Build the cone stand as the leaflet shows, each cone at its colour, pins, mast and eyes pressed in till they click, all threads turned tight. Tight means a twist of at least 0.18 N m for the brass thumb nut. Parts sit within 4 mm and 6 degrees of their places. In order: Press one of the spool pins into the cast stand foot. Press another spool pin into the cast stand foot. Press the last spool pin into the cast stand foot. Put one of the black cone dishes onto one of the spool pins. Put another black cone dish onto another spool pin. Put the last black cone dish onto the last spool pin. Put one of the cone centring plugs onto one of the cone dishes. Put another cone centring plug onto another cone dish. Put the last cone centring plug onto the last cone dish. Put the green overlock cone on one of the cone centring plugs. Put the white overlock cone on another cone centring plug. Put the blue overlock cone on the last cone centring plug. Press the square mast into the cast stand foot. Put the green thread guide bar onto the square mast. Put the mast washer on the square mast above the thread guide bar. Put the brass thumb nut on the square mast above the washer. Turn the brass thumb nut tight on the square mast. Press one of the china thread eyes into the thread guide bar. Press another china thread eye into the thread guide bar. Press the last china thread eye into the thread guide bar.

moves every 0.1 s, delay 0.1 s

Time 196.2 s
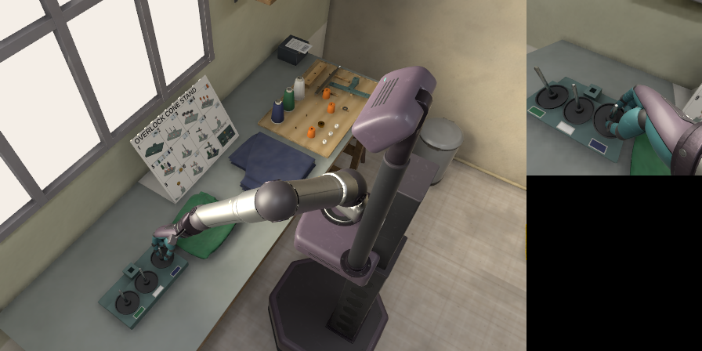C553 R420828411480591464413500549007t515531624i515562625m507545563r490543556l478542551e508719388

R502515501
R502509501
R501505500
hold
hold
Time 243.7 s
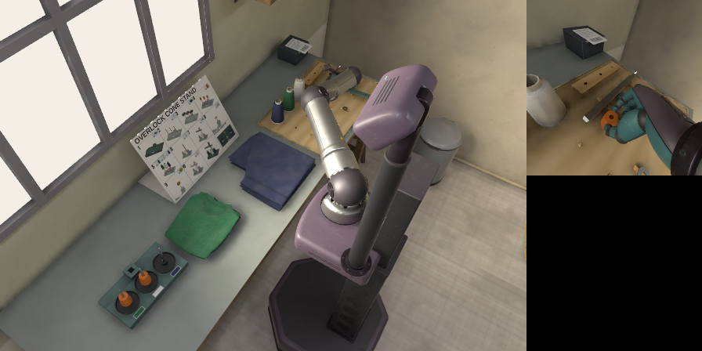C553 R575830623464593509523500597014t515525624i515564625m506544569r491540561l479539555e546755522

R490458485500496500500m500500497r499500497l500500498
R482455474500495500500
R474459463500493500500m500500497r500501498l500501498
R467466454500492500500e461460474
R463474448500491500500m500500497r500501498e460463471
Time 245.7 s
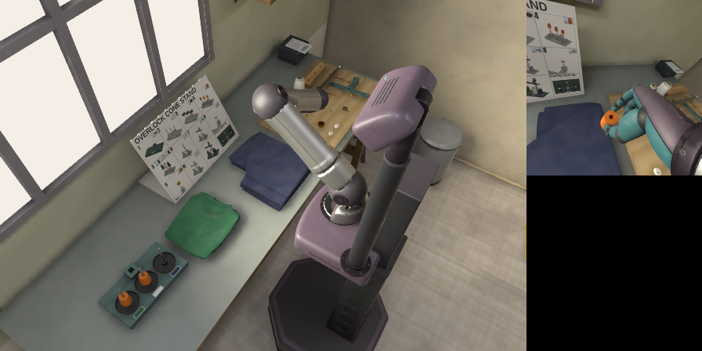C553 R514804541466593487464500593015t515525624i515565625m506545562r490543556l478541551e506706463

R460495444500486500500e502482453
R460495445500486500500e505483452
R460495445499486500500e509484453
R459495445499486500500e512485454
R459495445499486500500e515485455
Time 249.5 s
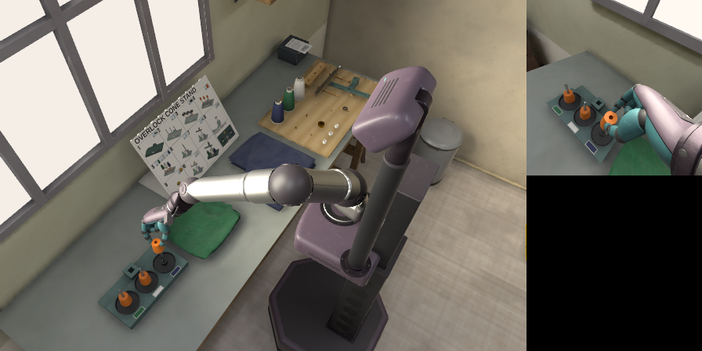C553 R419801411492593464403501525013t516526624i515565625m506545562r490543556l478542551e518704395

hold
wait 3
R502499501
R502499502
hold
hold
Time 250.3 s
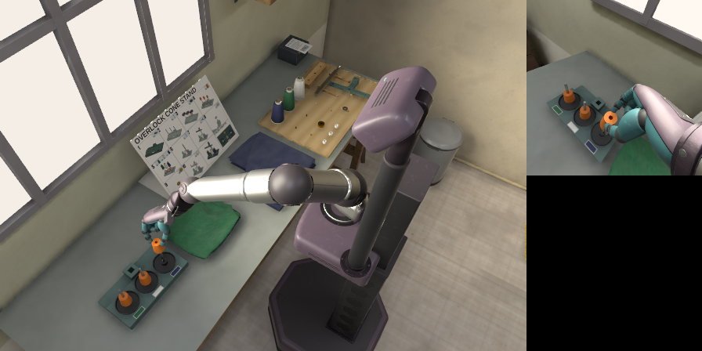C553 R419801411492593464403501525014t516526624i516564626m506545562r490543556l478542551e518704395

hold
R502499500
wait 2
R502500501500500501500
hold
R501501501501500502500
R501502501
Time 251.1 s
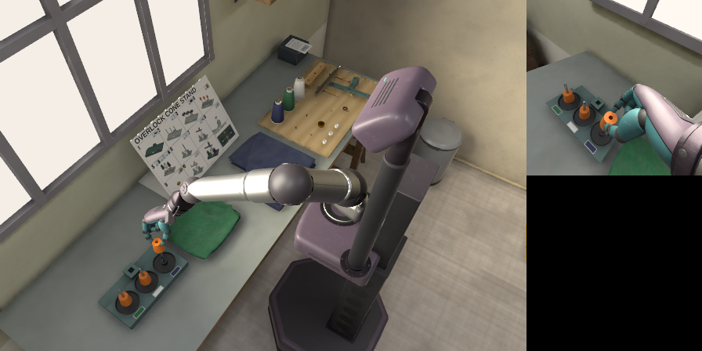C553 R419801411491593465403500525014t516526624i516564626m506545562r490543556l478542551e518704395

R501503500
R501504500500500501500
R501504500
R502504501
R502504501
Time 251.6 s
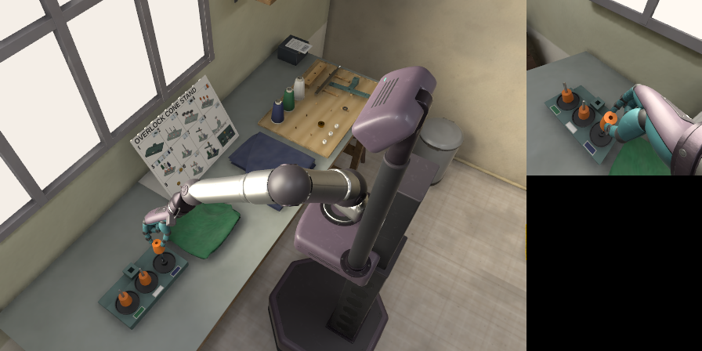C553 R419803412489593465403498525014t516526624i516564626m506545562r490543556l478542551e517705395

R502505501
R501504500
hold
R501500500
hold
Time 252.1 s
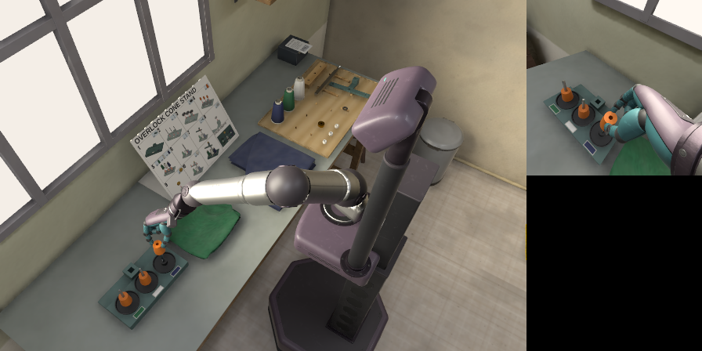C553 R419805412489593465403498525014t516526624i516564626m506545562r490543556l478542551e516705395

hold
R502506500e497506495
R501514500
R501526500
R501533500
R502536501e483525490
R502533501e485525490
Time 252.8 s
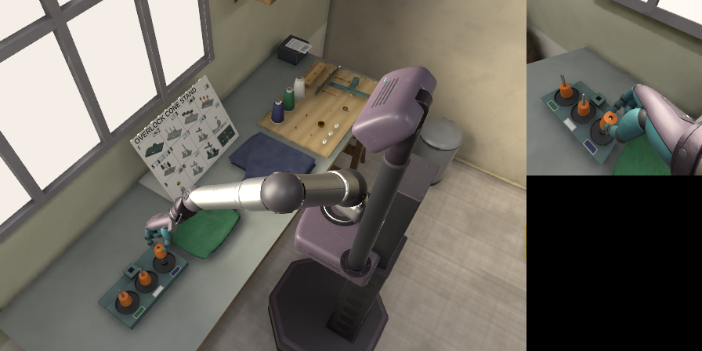C553 R419814411489593465403498525014t516526624i516564626m506545562r490543556l478542551e511712392

R501525501e488521491
R501518500
R501511501
R501507501
R501503500
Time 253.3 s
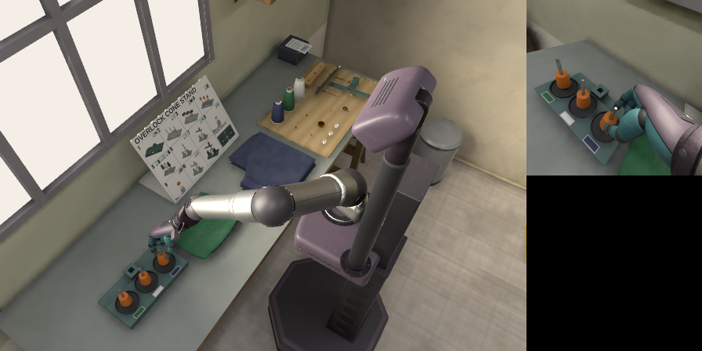C553 R419823412489593465403498525014t516526624i516564626m506545562r490543556l478542551e507719390

R502502500
R502502500
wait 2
Rt500509498i501493498m500500501
Rt499500501i500505502m500497512
Rt499486503i503520503m499504537r500498502l501499501
Rt499470501i503533500m498537557r500499504l500500503
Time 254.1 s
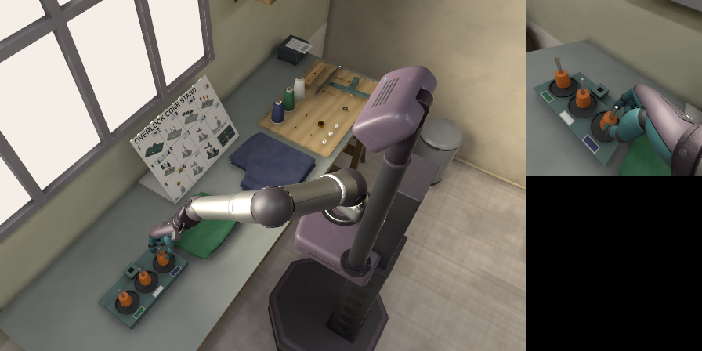C553 R419824412489593465403498525019t515522626i516572628m508541578r490543556l478542551e507719390

Rt500467498i505532497m498561548r500497507l501497505
Rt500476496i506522496m500551524r500499507l500498504
Rm504526504
Rm502511499r500500502l500500502
Rr500500502
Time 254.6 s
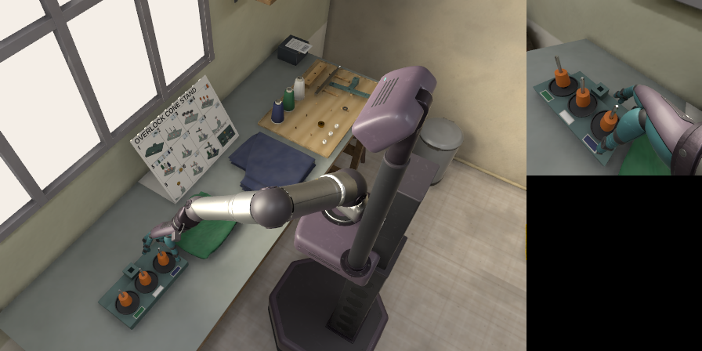C553 R419824412489593465403498525096t515488623i524605625m506602626r490540565l478539557e507719390

R501495500t500511501i500488501m500490499l501500503
R501488501m500489500
R503479504500501500500t500515501i500488500m500489500
R507470510500502500500t500512500i500490499m500488500e514477508
R514467521501503500500t500503500i500500499m500499500e517474510
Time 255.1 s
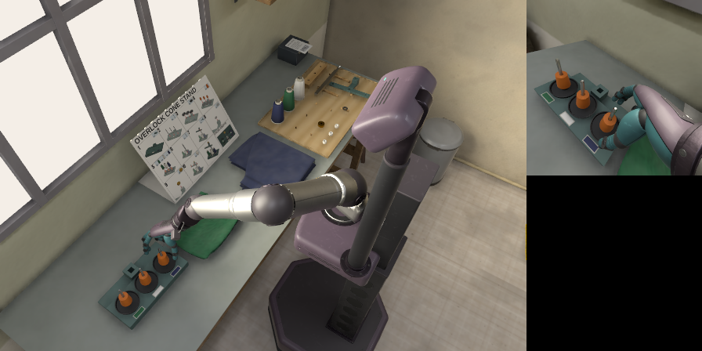C553 R419820412489593465403498525075t515502624i524591626m506592626r490540566l479539559e509714392

R521468534502504499500t500507500i500497500m500496499r500500498l500500499e517474513
R528475546502505499500t500502500r499500500l500499500e513476515
R532482554502506499500t500507500i500494501m500495500r500500499e509480516
R535489558502506499500t500502500i500496500m500496500r500500501l500500501e505485516
R536494559503507499500t500503500i500498500m500498500e502489516
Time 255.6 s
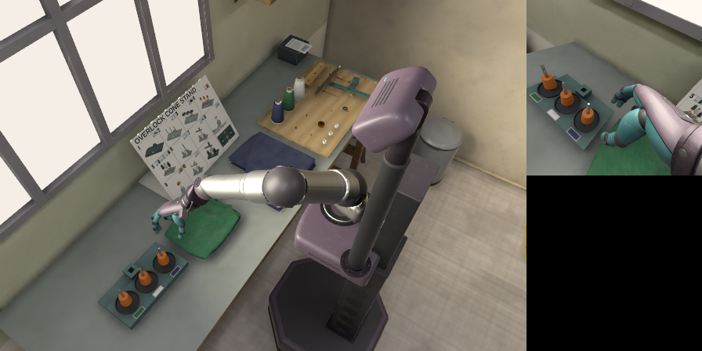C553 R429809429488594468405498532060t515510624i524585626m506585625r490540565l479539559e515705398

R536496559503507499500t500499500i500501500e499491516
R537497559503508499500i500499500e496493516
R536497559503508498500t500499500i500499500e494495517
R536497560503508498500e493496518
R536497560503508498500e492497520
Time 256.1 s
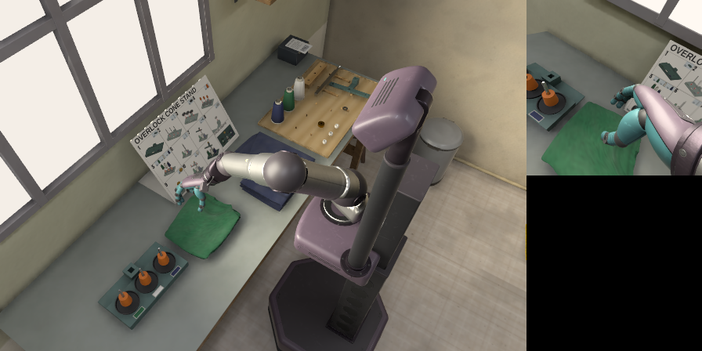C553 R445807457486596474410498544058t515510624i524583626m506584625r490540566l479539560e513701405

R537497560503509498500e491498521
R536496559503510498500e490499522
R536497559503510498500e488501523
R536497559503510498500e487502525
R536497559503510497500e486504526
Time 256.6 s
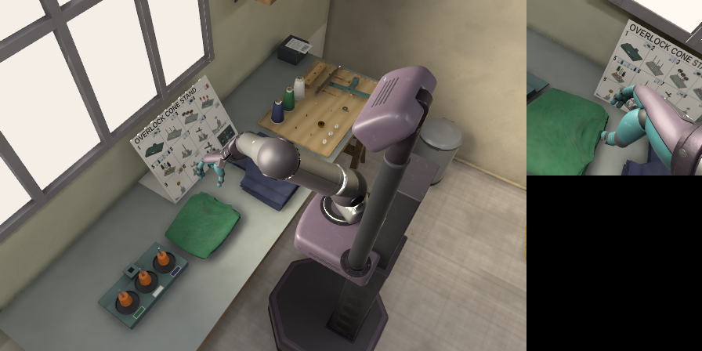C553 R459806480485597480416499554058t515510624i524583626m506584625r490540566l479539560e509701415

R536497559503510497500e486505528
R536497559504510497500e485507530
R536497559503510497500e485508532
R536496560503510497500e485509534
R535496559503510497500e487510537
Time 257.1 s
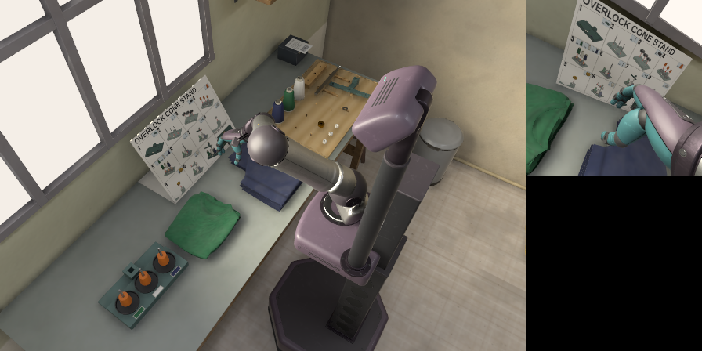C553 R474805506487598486425499566058t515510624i524583626m506584625r490540566l479539560e503704428

R536497560503510497500e487511538
R536497559503510498500e489512540
R536497559503510497500e490514541
R536497559503510497500e492514542
R535497559503510497500e494515543
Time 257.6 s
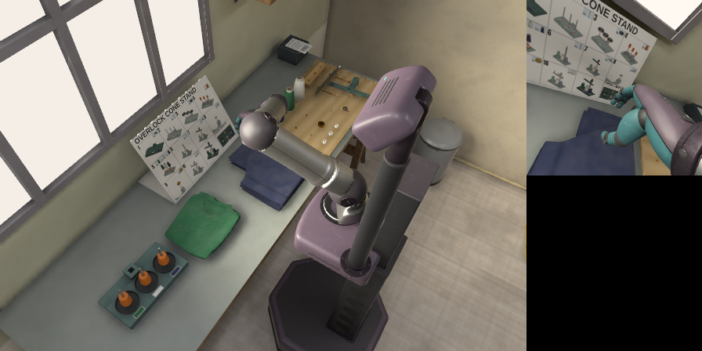C553 R489804532490599492436500577058t515510624i524583626m506584625r490540566l479539560e498709445

R535497559502510497500e497516545
R536497559502509497500e499518545
R536497559502509497500
R536497559503508497500
R535497559502508497500
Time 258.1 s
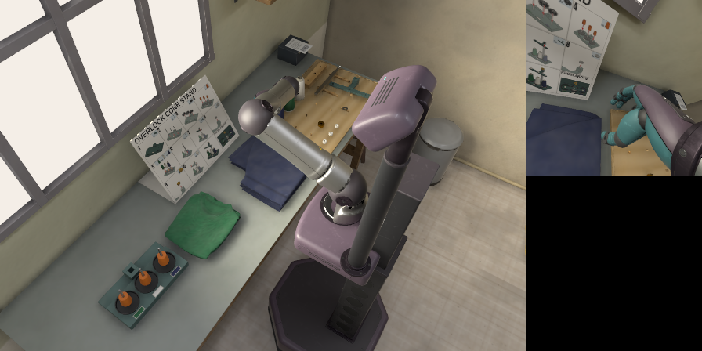C553 R505803560494600496448500585058t515510624i524583626m506584625r490540566l479539560e498716465

R535497559502508497500
R535497559502508498500
R535497559502508498500e514524546
R535498558502507498500e517526546
R534500557502506498500
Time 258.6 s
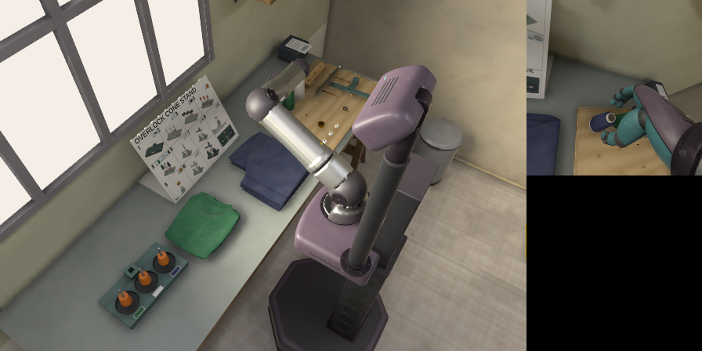C553 R520802586498600498458500591058t515510624i524583626m506584625r490540566l479539560e504726485

R531504552502505498500
R527508544501504499500
R519511531501503499500
R512513519
R505510508
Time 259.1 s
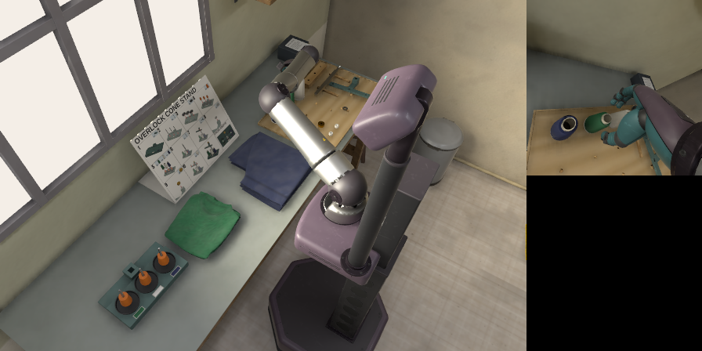C553 R530805603500600499463501593058t515510624i524583626m506584625r490540566l479539560e512735500

R502506502
hold
R501500499
hold
hold
hold
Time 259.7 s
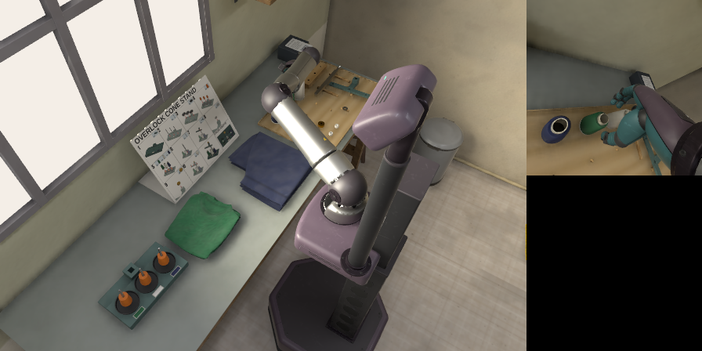C553 R531808605500600500463500593058t515510624i524583626m506584625r490540566l479539560e513736501

hold
R499499498
hold
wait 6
R500506499
R500515499501501499500
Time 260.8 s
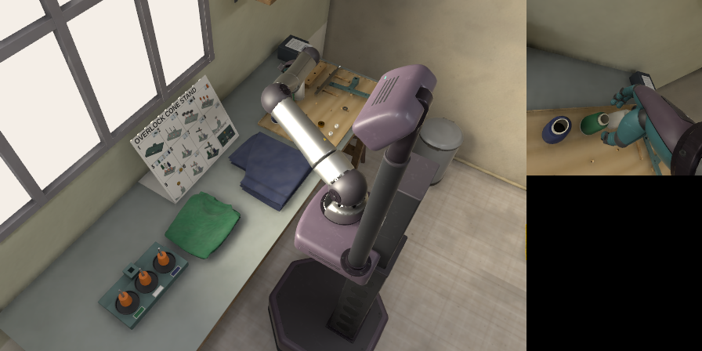C553 R531808605500600500463500593058t515510624i524583626m506584625r490540566l479539560e512736501

R500526499
R500531499
R500528499
R501522499500500500500
R500512499
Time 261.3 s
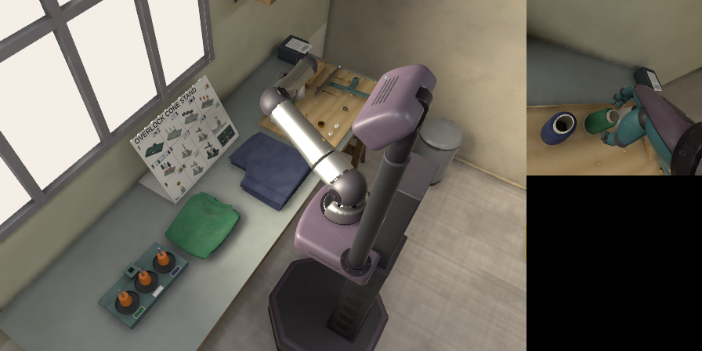C553 R531820605501600500464500593058t515510624i524583626m506584625r490540566l479539560e512741502

hold
hold
hold
Rt500505500i500495500m500495500
hold
Ri500495500m500495500
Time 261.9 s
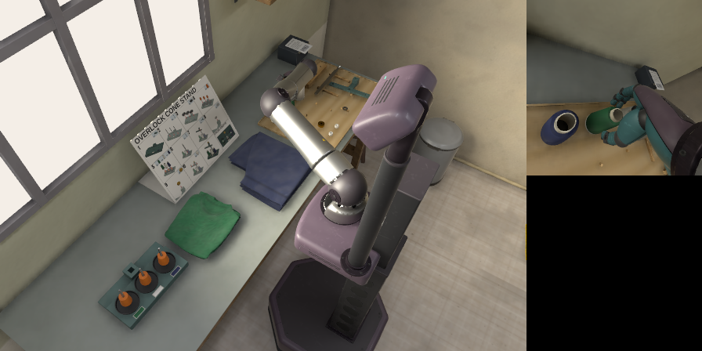C553 R530821605501600500464500593051t515513625i524579626m506580625r490540566l479539560e512742502

Rt500504500i500495500m500495500
Rt500504500i500495500
Rt500504500i500495500m500496500
Rt500504500i500494500m500496500
Rt500504500i500499500m500496501
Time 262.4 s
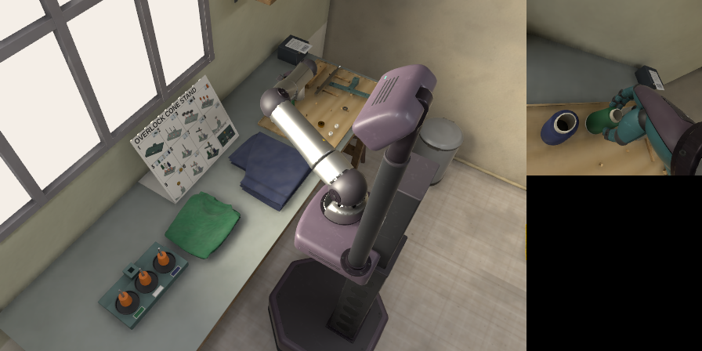C553 R530821605501600500464500593039t515519625i524573626m506574625r490540566l479539560e512742502

Rt500501500m500496501
Rt500499500m500498500
Rt500506499i500494499m500497499r500500499l500500499
Rt500513498i499492499m500495498r500500497l500500497
R500498498t500509498i500495499m500497498l501500497
R500492498t500510498i499495499m500496498r500500497
R501483499t501511498i499494499r500500497l501501498
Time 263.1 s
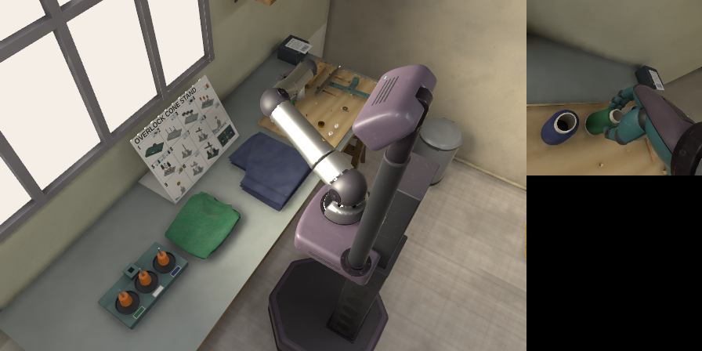C553 R530820605501600500464500593036t515520624i524571625m506571625r490540563l479539557e512742502

R501470499t501512498i499493499m500495499r500500497l501500498
R501459499t501513498m500494499r500500497l500500498
R499449498500499500500t501515497i499492498r500500497l500500498
R498444495500498500500t502517497i499491498m500493498l500500498
R493445487500497500500t502518496i499490498m500492497r500501497l500501498e496476484
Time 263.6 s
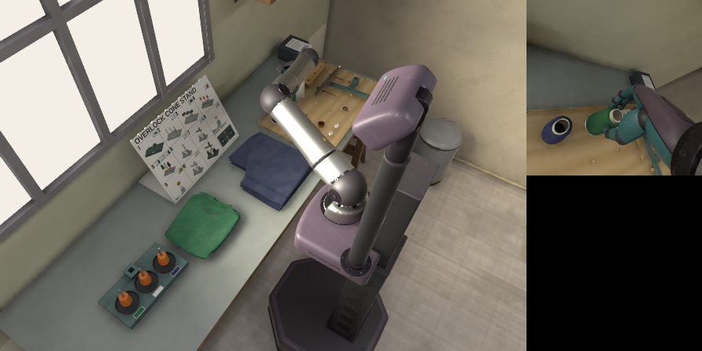C553 R530801604501600501463500593035t515521624i524571626m506571625r491540559l479540553e512734499

R488449477500496500500l500501498
R480457464500494500500
R474465454500493500500r499501499l500501499
R469474446499492500500
R467481443499492500500
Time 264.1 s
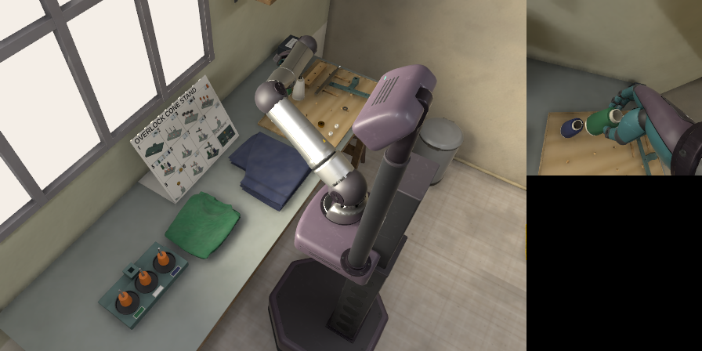C553 R520785587501600501454500589035t515521624i524571626m506571625r490542556l478541551e506721485

R467488441499491500500r500502499
R467492440500491500500
R466496440500491500500e487482446
R466497440500490500500
R466499441499489500500
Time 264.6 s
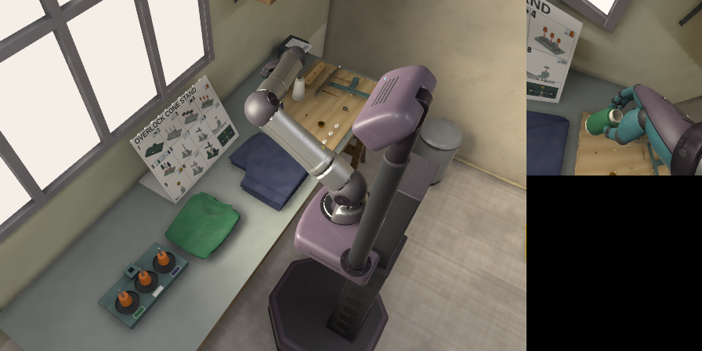C553 R506783564500600501444499583035t515521624i524571626m506571625r490543556l478541551e500711461

R466499441499489500500
R466499441499489500500
R466498441499489500500
R466498440499488500500
R467499441500488500500e508492449
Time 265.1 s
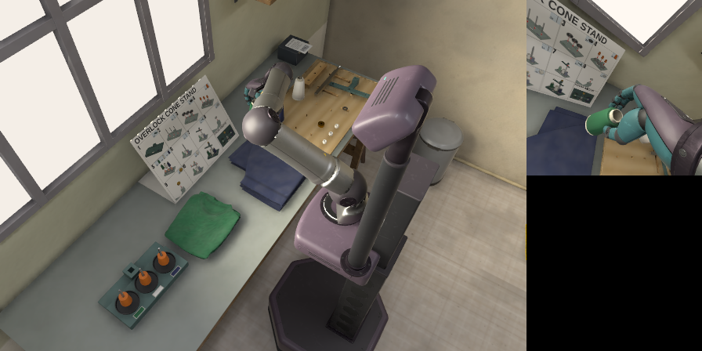C553 R490782536500600501430500571035t515521624i524571626m506571625r490543556l478541551e501705438

R467499441500488500500
R467499441500488500500
R466499441499487500500
R467499441499487500500
R467498442499487500500
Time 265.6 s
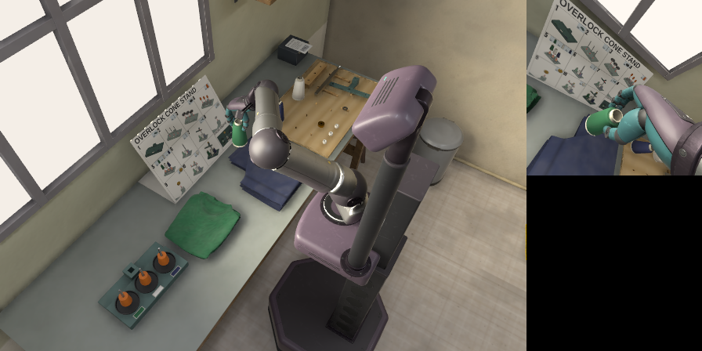C553 R476782513500600501419500558035t515521624i524571626m506571625r490543556l478541551e507702417

R467498442499487500500
R466499442500487500500
R467499442500487500500
R467499442500487500500
R467498441499487500500
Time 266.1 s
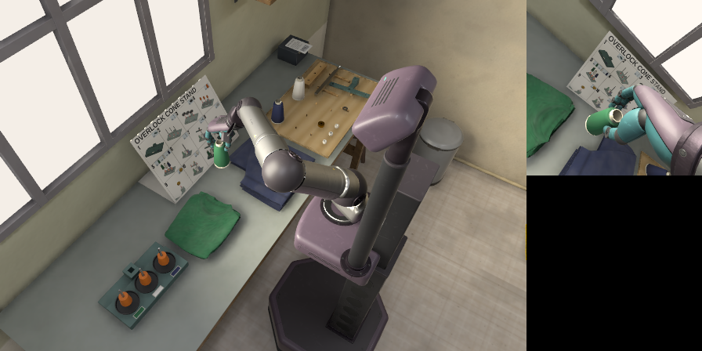C553 R461782488501600501409500542035t515521624i524571626m506571625r490543556l478541551e515703400

R467498441499487501500
R467498441499487501500
R467498442500487501500
R466499442500488500500
R466499442500488500500
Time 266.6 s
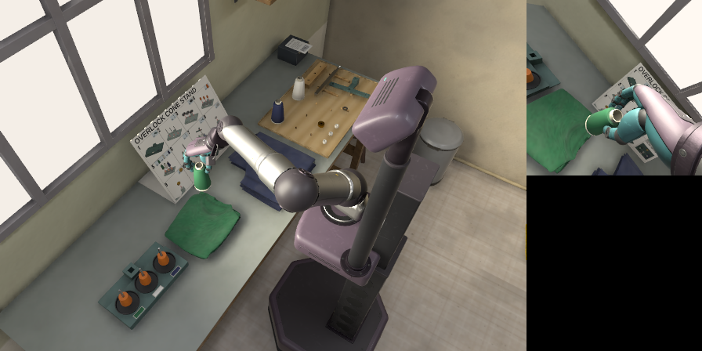C553 R446782463500600501403500524035t515521624i524571626m506571625r490543556l478541551e522705389

R467499441499488500500
R467498442499488500500
R467498441499488500500e503514484
R467498442500488501500
R467498441500489501500
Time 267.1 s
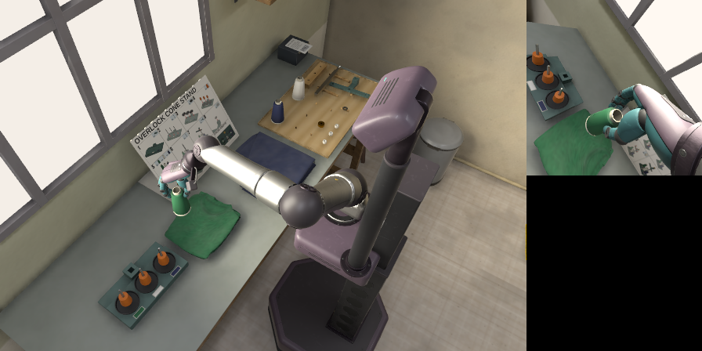C553 R430781435500600501400500504035t515521624i524571626m506571625r490543556l478541551e524711382

R467498442500489501500
R467498442499490500500
R467498442499490500500
R467498442499491500500
R467498442500491501500
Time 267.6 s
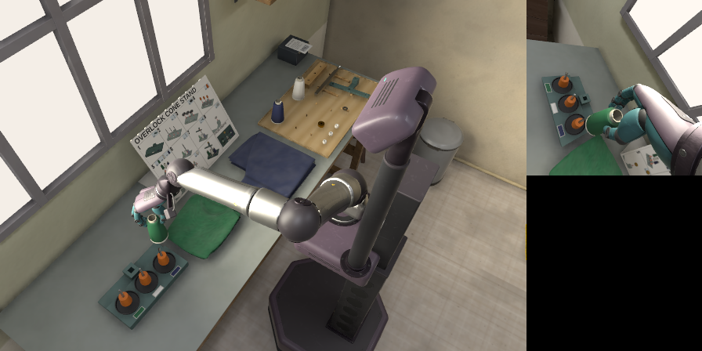C553 R416781412501600500400501491035t515521624i524571626m506571625r490543556l478541551e521717378

R467498441500491501500
R467499441500491501500
R467500443499492501500
R470503447499494501500
R473505452499495500500
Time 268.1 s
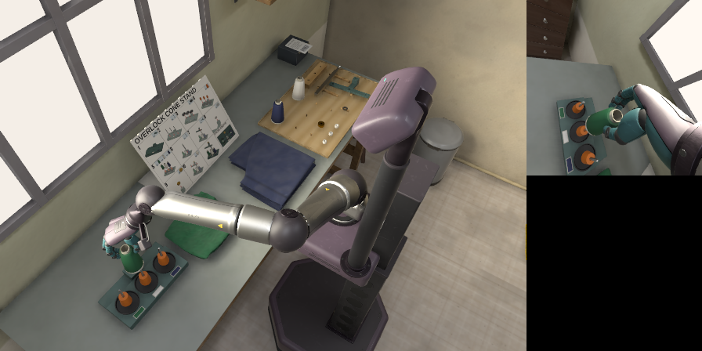C553 R400782385500600501402500478035t515521624i524571626m506571625r490543556l478541551e514726377

R479509462500496500500
R485512473500497501500
R492512485499498501500
R497509493
hold
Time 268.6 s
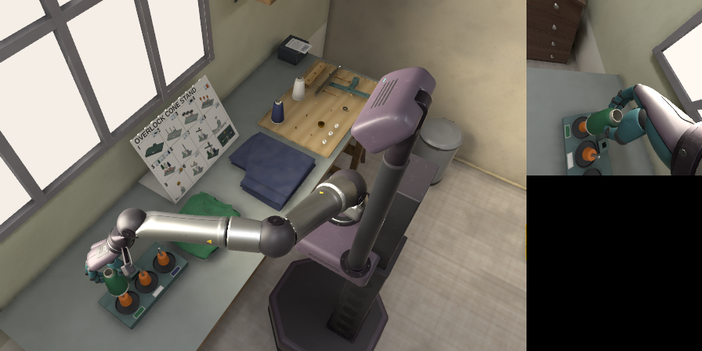C553 R395786375500600500403500474035t515521624i524571626m506571625r490543556l478541551e509733378

hold
hold
R502499500
hold
R503499501
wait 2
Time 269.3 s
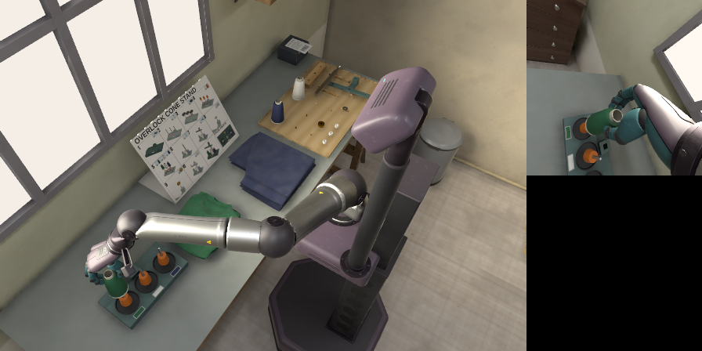C553 R395787375500600500403500474035t515521624i524571626m506571625r490543556l478541551e509733377

hold
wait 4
R501500501
R501502502498500500500
R501504502
R501504501
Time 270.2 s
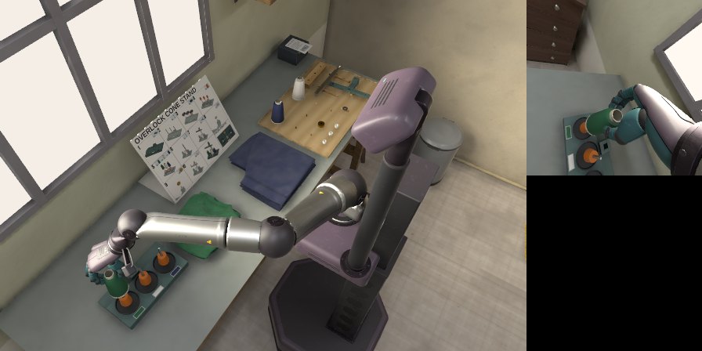C553 R395788376500600498403500474035t515521624i524571626m506571625r490543556l478541551e509733378

R502504500
R502504500
R502506500
R501509501
R501516501
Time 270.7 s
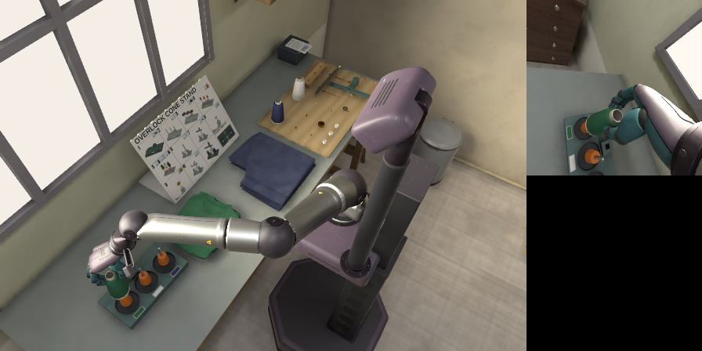C553 R395791376500600498403500474035t515521624i524571626m506571625r490543556l478541551e509734377

R502524501
R502534500t503517496i498489497m500493498
R502540500
R501542500
R501538501
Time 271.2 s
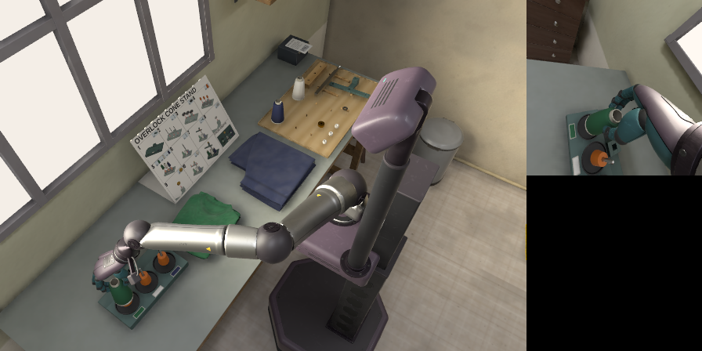C553 R395805376500600498403500474035t517520624i524570625m506570625r490543556l478541551e508740376

R502530501
R502520501
R502511500t500518496m500494498
hold
hold
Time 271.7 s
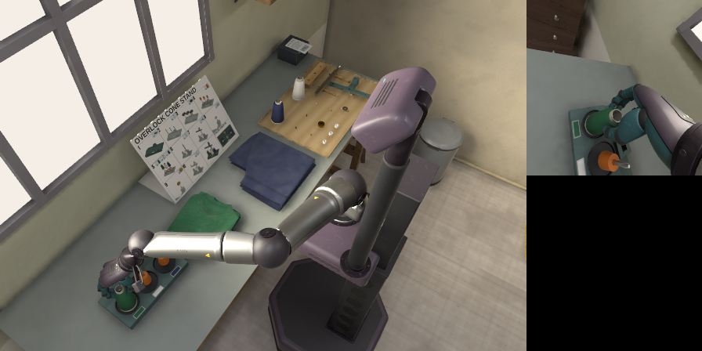C553 R395814376500600498403500474035t516521624i524570625m506570625r490543556l478541551e506744375

hold
Rt500509498i499495499m500497499
Rt501500500i500499500m500499500
R501498501t500498500i500502500m500502500
R502496501t500496500i500504500m500504500
R502490501t500491500i500512500m500511500r500499502l500499502
R502482501t499491500i500512500m500511500r500496503l501497503
R505473506500501500500t499495500i500507500r500499505l501498505
R510468514500502500500r500499503
